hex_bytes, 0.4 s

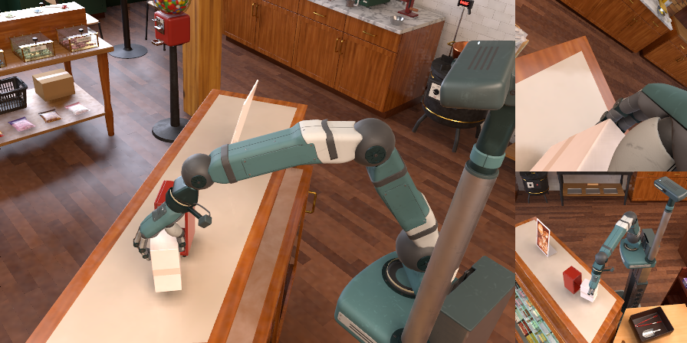R -159 832 844, 12 98 13, -97 15 -21, 58, tips 16 9 124, 21 83 125, 4 82 126. Camera 2242, 4 57 82, 100 -7 0

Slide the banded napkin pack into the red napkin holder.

7467CC8278198058428CF800800800800800800800800800
